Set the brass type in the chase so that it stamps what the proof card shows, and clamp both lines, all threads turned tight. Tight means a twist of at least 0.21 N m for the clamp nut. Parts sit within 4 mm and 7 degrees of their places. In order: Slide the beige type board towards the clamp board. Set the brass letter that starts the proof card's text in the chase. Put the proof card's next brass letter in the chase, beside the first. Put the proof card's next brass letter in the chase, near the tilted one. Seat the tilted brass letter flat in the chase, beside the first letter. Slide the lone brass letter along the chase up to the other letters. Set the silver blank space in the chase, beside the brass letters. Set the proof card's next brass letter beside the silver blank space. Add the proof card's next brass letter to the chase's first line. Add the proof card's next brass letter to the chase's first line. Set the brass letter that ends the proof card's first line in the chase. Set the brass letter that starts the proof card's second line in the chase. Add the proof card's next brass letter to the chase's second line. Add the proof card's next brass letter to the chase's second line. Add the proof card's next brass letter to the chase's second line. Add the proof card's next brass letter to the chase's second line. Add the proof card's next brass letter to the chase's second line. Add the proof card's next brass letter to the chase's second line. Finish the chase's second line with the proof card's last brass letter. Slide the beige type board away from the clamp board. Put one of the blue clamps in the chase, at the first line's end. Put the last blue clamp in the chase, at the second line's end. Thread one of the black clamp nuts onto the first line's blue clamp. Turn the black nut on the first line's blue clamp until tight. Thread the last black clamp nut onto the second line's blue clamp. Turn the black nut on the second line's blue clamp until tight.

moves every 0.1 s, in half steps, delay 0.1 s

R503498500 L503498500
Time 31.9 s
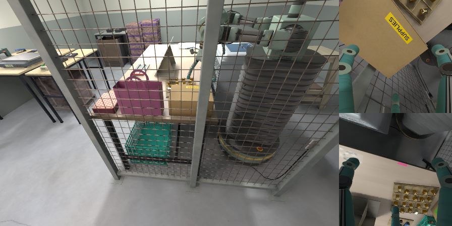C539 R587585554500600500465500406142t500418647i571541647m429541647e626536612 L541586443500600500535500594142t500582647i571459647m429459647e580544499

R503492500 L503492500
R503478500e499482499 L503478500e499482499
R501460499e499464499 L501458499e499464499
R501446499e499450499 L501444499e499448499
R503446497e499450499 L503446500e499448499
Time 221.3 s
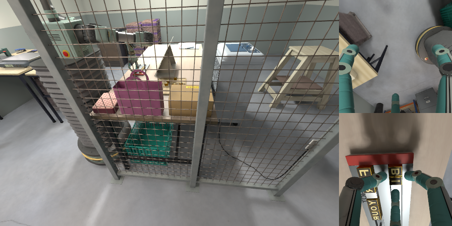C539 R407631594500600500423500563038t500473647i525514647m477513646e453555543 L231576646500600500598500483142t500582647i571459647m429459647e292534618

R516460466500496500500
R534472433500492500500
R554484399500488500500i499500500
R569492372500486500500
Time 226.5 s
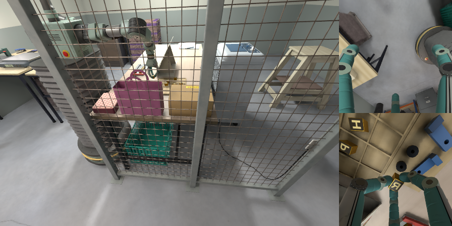C539 R452625539501600500400501497019t500485643i518506645m482506645e453530480 L231576646500600500598500483142t500582647i571459647m429459647e292534618

R384496602500416503500m519495490
R401498619500416503500
R411498629500418500500
R421496636500418500500
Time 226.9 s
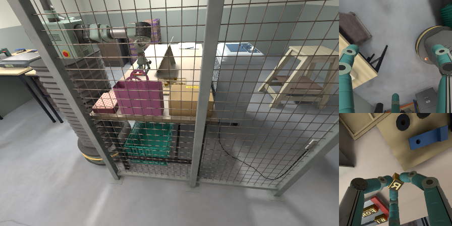C539 R435625554500600500411500455019t500485643i518507645m482506645e457536494 L231576646500600500598500483142t500582647i571459647m429459647e292534618

R426496640501418501500e504566657
R429496640501416501500e490552663
R427500638503418500500m520495490e478546660
R426504626501422499500e470536652
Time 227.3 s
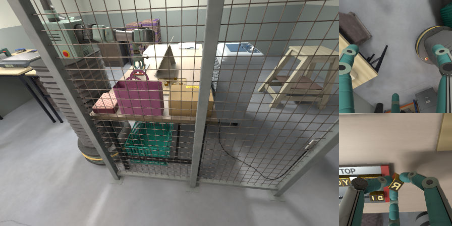C539 R420625580499600499447499415019t500485643i518507645m482506645e458549527 L231576646500600500598500483142t500582647i571459647m429459647e292534618

R427508610501430499500
R440506579501446499500
R460502547501466499500
R479500519i480495491
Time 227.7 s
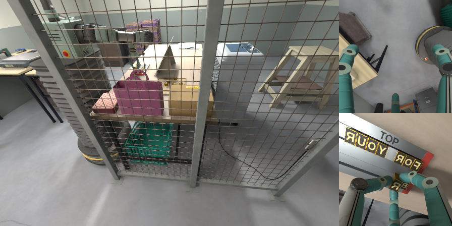C539 R409627598500600499484499401019t500485643i518507645m482506645e452553546 L231576646500600499598500483142t500582647i571459647m429459647e292534618

R492498506501494501500
hold
R499496499t500505498i480495490
hold
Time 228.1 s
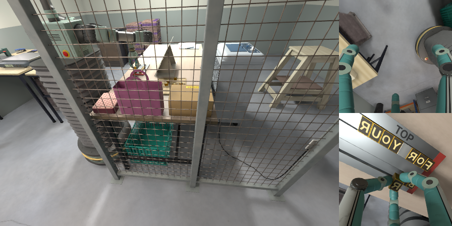C539 R407627600500600500488500401019t500485643i518507645m482506645e452554547 L231576646500600500598500483142t500582647i571459647m429459647e293534618

hold
R497504497501502499500
R499512496501504499500
R500522494m520495490
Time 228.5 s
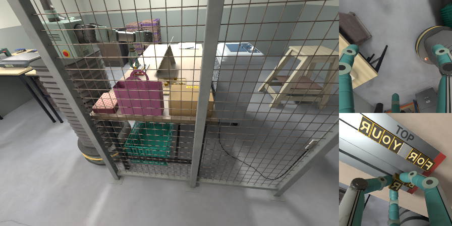C539 R407628600500600500488500401019t500485643i518507645m482506645e452554547 L231576646500600500598500483142t500582647i571459647m429459647e292534618

R499526496
R499524496
R499520499
R499512499
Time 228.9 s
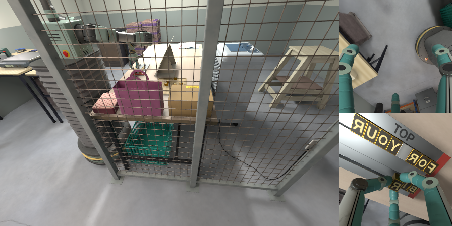C539 R407632599500600500486500401019t500485643i518507645m482506645e451556546 L231576646500600500598500483142t500582647i571459647m429459647e292534618

R497506497
R497502494
R497500492t500504498i485495493m515495493
Rt500501499i495499498m506499498
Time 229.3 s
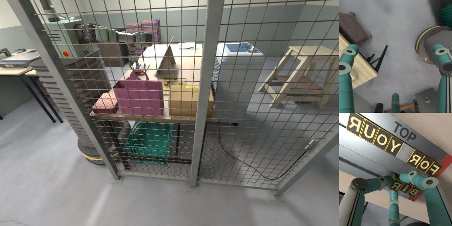C539 R407634599500600500486500401019t500485643i518507645m482506645e451557546 L231576646500600500598500483142t500582647i571459647m429459647e292534618

Rt500499500i501500500m499500500
Rt500498500i502501500m498501500
Rt500497500i502502500m498501500
hold
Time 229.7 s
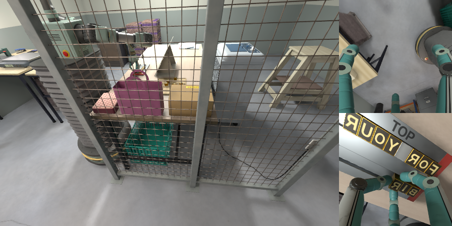C539 R407634598500600501486501401024t500483643i521507645m480507646e451557546 L231576646500600500598500483142t500582647i571459647m429459647e292534618

Rt500499500
hold
Rt500497502i501502501m499503501
Rt500495503i501503501m499504501
Rt500494503i501503501m499504501
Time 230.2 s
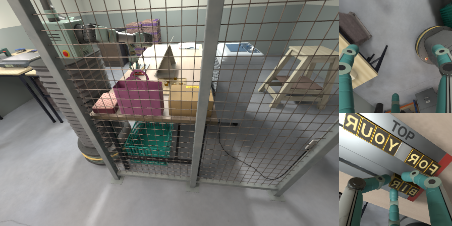C539 R407634598500600500486500401030t500479645i522510646m479510646e451557546 L231576646500600500598500483142t500582647i571459647m429459647e292534618

Rm499503500
Rt500497501
Ri500501500
hold
R497494497
R497488497
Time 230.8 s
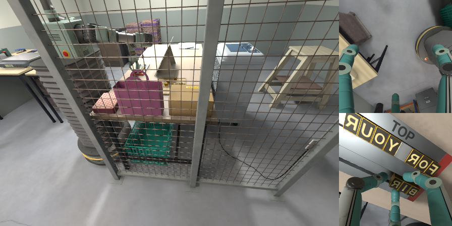C539 R407634598500600500486500401035t500474647i522512647m478513646e451557546 L231576646500600500598500483142t500582647i571459647m429459647e292534618

R499476499
R500462497
R504456487500512500500
R515462470499528499500
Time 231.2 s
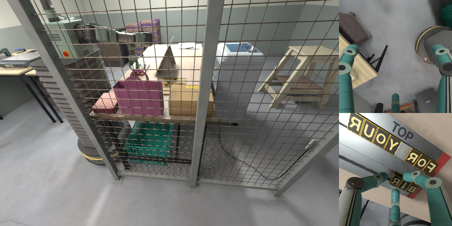C539 R407630598500600501486501401035t500474647i522513647m478513646e452555545 L231576646500600500598500483142t500582647i571459647m429459647e292534618

R532474442500556500500
R551486410499584501500
R565492384500608500500
R573496370500622500500
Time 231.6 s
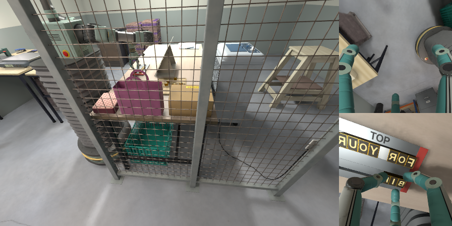C539 R413626588500600500453500412035t500474647i522513647m478513646e457552530 L231576646500600499598500483142t500582647i571459647m429459647e292534618

R574496366499626499500
R576498367500628500500
R574496369499628501500
R576496367500628500500
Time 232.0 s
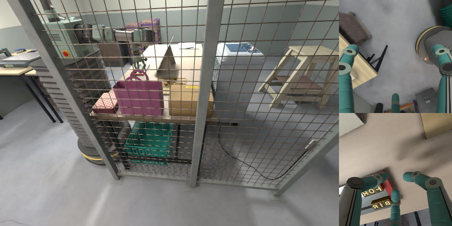C539 R427626566500600500406500465035t500474647i522513647m478513646e459542505 L231576646500600500598500483142t500582647i571459647m429459647e292534618

R574496366500628500500e474422372
R574496366499628499500e464434376
R573496367500628500500
R576498367500628500500
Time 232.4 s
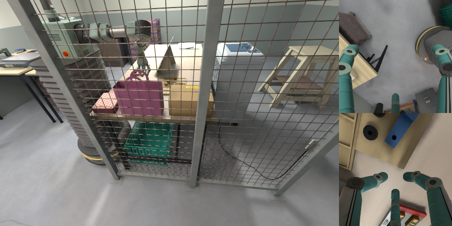C539 R440626544500600500408500539035t500474647i522513647m478513646e454529483 L231576646500600500598500483142t500582647i571459647m429459647e292534618

R576498367500628500500
R576498367500628500500
R576498367500628500500e442484408
R576498367500628500500e442498413
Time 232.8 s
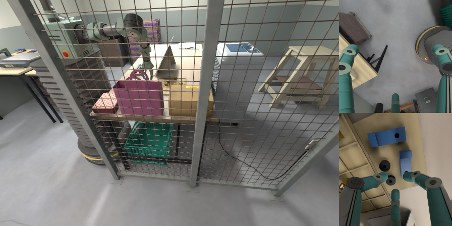C539 R454626522500600500459500591035t500474647i522513647m478513646e444522465 L231576646500600500598500483142t500582647i571459647m429459647e292534618

R573500370500624500500e448510427
R567504379500616500500e457514444
R555506400499594499500e468512461
R536504432499564499500e480514475
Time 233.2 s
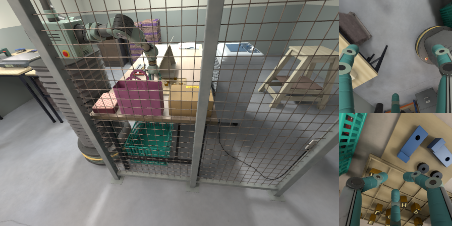C539 R466627501500600501530500595035t500474647i522513647m478513646e436524454 L231576646500600500598500483142t500582647i571459647m429459647e292534618

R519500463499536499500
R507498482
R501498493
hold
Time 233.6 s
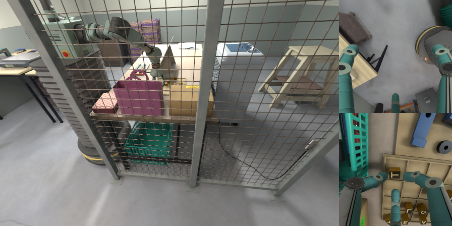C539 R470628494500600500550500586035t500474647i522513647m478513646e434525452 L231576646500600500598500483142t500582647i571459647m429459647e292534618

R499498499500500500500
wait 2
R499506501
R497514503
R497526503
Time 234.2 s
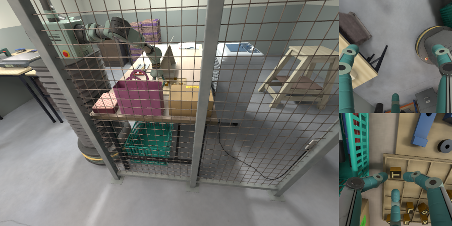C539 R470628494500600500550500586035t500474647i522513647m478513646e435526452 L231576646500600500598500483142t500582647i571459647m429459647e292534618

R497532500
R499530499
R499522499
R497512500
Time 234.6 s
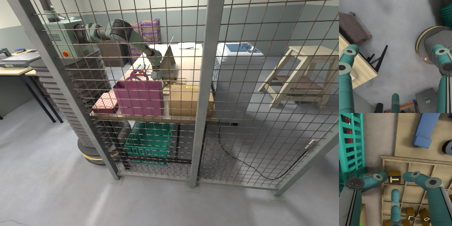C539 R470634494500600500550500586035t500474647i522513647m478513646e436529454 L231576646500600500598500483142t500582647i571459647m429459647e292534618

hold
hold
Rt500505500i496498500m503498500
Rt500512500i490494500m510494500
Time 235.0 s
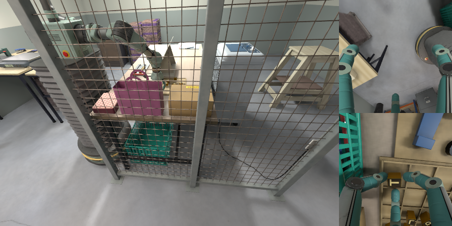C539 R470635494500600500550500586035t500474647i522513647m478513646e437529454 L231576646500600500598500483142t500582647i571459647m429459647e292534618

Rt500502500
Rt500503498i495497497m504498498
Rt500509494i489492492m507496494
Rt500517491i484488488m513493490
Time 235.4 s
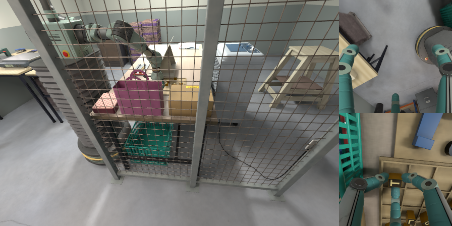C539 R470635495500600500550500586023t500477647i517512647m486508645e437529454 L231576646500600500598500483142t500582647i571459647m429459647e292534618

hold
Rt500513495i489488493m507495496
Rt500510496i492489494m504497498
hold
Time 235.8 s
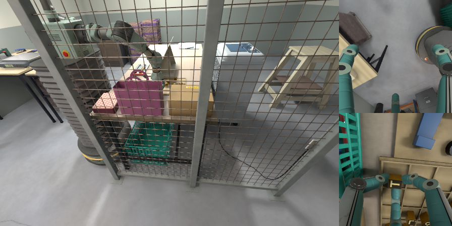C539 R470635495500600500550500586020t500479646i516512645m488507643e437529454 L231576646500600500598500483142t500582647i571459647m429459647e292534618

hold
Ri492489494m504497498e496510493
Re491520489
Re486534480
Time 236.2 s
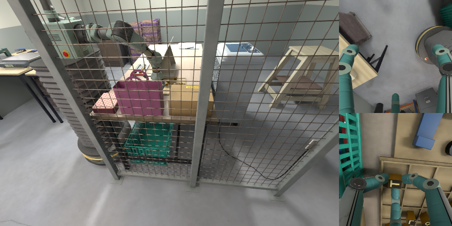C539 R470635495500600500550500586021t500479646i516512645m488507643e436530453 L231576646500600500598500483142t500582647i571459647m429459647e292534618

Re481542476
Ri492488494
hold
hold
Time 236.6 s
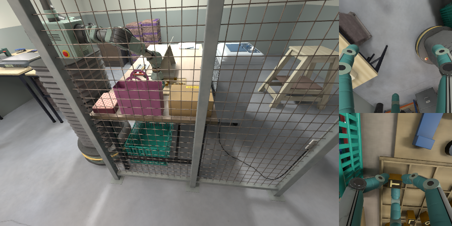C539 R470635494500600500550500586021t500479646i517511645m488507643e433536450 L231576646500600500598500483142t500582647i571459647m429459647e292534618

hold
hold
R499496499t500511495i492487494m503497498
hold
hold
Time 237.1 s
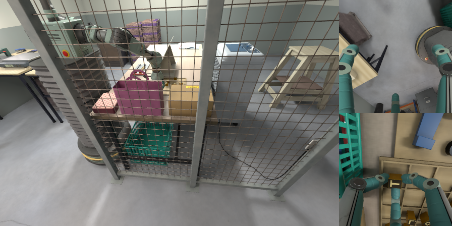C539 R470635494500600500550500586021t500478646i517511645m488507643e433536450 L231576646500600500598500483142t500582647i571459647m429459647e292534618

R499488499500498500500t500512495m502498499
R499478496e493496493
R499462496e489486489
R497448497500498500500
